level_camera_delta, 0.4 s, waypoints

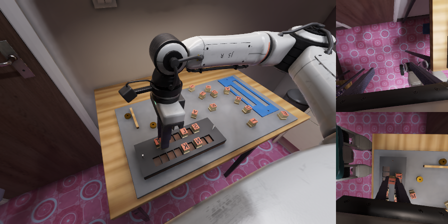R -15 366 221, -6 99 -10, -32 8 95, 23. L -418 319 34, 0 100 0, 90 0 43, 128. Base. Head -25 47. Camera 459, 0 73 68, 100 0 0

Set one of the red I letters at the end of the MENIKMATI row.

R482502460498488502477 L500500500500500500500 B500500500 E501500
